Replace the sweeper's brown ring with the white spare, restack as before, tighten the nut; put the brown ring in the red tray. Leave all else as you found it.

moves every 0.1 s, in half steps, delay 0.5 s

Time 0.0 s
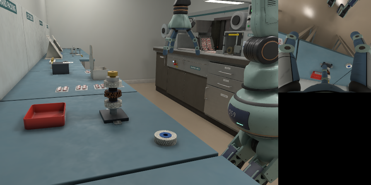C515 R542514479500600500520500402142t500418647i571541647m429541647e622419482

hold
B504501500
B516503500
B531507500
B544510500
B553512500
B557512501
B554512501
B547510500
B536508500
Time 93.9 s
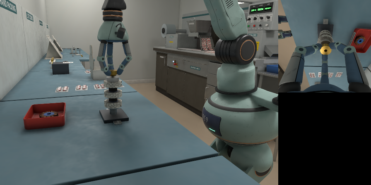C515 R479525418500600499403500525024t500483646i519511646m483511646e552431451

R498502499500612500500
R498502499500612500500
R497502501500608500500
R497502501500608500500
R497502501500600500500
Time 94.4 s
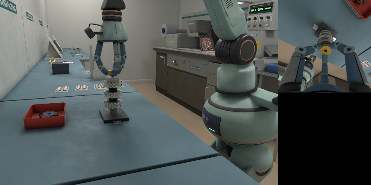C515 R479526417500600500471500596024t500483646i519511646m482511646e552432451

R497502501500564500500
R500502500500524500500
hold
R500502500500500500500
hold
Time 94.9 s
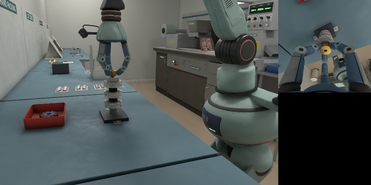C515 R478526417500600499566500575024t500482646i519511646m482510646e551432451

R500500500
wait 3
Rt501512494i481490490m516492492
R502502501500494500500t500505498i492496497m507497498
R501502503500476500500t500499500i501500500m499500500
R501502503500456500500t500497500i502501500m498502500
R501502503500426500500t500496500i504502500m497503500
R501502503500402500500t500492500i506503500m495505500
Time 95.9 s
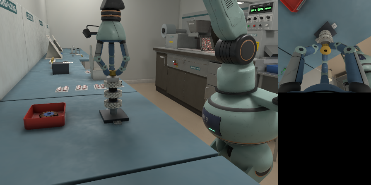C515 R478526417500600499579500561024t500482646i519511646m482510646e551432451

R502500501500390500500t500492500i505503500m495504500
R502500501500388500500t500495500i501501500m498501500
R500500500500390500500t500499500
R500500500500388500500
R500500500500388500500
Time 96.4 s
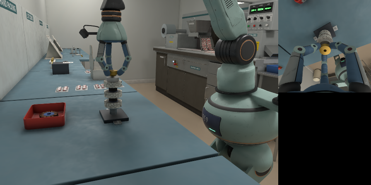C515 R478526417500600500555500584030t500479647i521512646m479511646e551432451

R500498500500390500500
R500500500498388499500
R500500500498390499500
R500500500500390500500
R500500500500388500500
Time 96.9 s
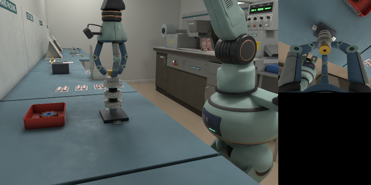C515 R478526418500600500456500590039t500472647i524514646m476514646e552432451

R500500500500390500500
R500500500500388500500
R500500500500388500500
R500500500500386500500
R500500500500388500500
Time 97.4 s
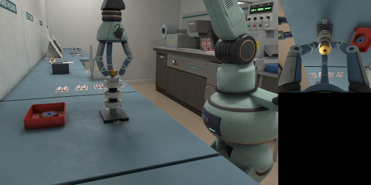C515 R478526418500600500400500508039t500472647i524514646m476514646e552432451

R500500500500390500500
R500500500500388500500
R500500500500388500500
R500500500500390500500
R500500500500388500500
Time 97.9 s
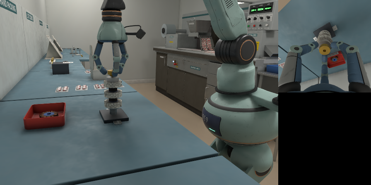C515 R478526418500600500443500418039t500472647i524514646m476514646e552432451

R500498500500388500500
R500498500500388500500
R500500500500390500500
R500500500500398500500
R500500500500434500500
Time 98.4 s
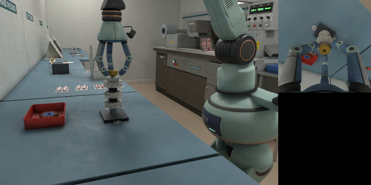C515 R478526418500600500542500409039t500472647i524514646m476514646e552432451

R500500500500476500500
hold
hold
Rt500505500i497498501m503498501
R500500500500502500500
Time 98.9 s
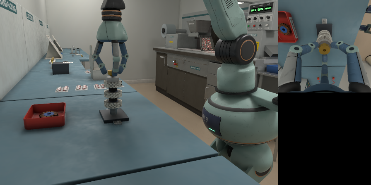C515 R478525418500600500599500487039t500472647i524514646m476514646e552432451

Rt500505500i496498500m504498500
R500500500500504500500t500505500i495497500m505497500
R500500500500506500500t500503500i495497500m505497500
R500500500500510500500t500500499i495497500
R500500500500520500500t500504498i496498498m504498498
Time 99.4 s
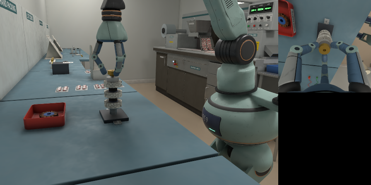C515 R478525418500600500600500498036t500475647i523513647m477513647e552432451

R500500500500538500500t500511496i489494494m511493494
R500500500500570500500t500514494i485492491m515491491
R500500500500596500500t500513495m514491492
R502500501500608500500t500513495i484492492m515491492
R502500501500612500500t500515494i482491491m516490491
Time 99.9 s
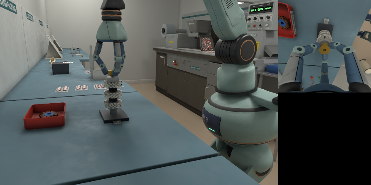C515 R478525417500600500600500491028t500477647i519510648m481511648e552432451

R502500501500610500500t500516493i481490490m518489490
R502500501500612500500t500517492i480489488m519488488
R500500500500610500500
R500500500500612500500
R500498500500612500500
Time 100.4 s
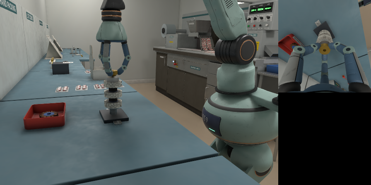C515 R478526417500600500565500424025t500479646i518510646m482510646e552432451

R500498500500612500500
R501500498500612500500
R501500498500614500500
R500498500500612500500
R500498500500610500500i481488489m520489489
